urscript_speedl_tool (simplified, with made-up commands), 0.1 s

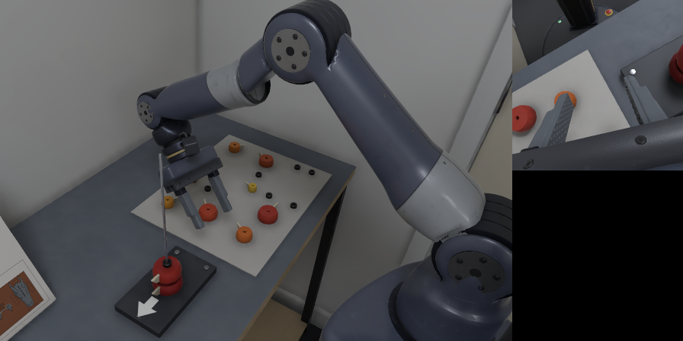R -37 568 610, 48 75 -45, -69 1 -72, 60. Base. Camera 661, 5 60 80, 100 -8 0

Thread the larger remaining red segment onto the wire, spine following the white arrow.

speedl(in_tool([0.010, -0.129, 0.023, 0.71, 0.03, -0.86]), a=5)
rq_move(115)
set_base([0.000, 0.000, 0.00])
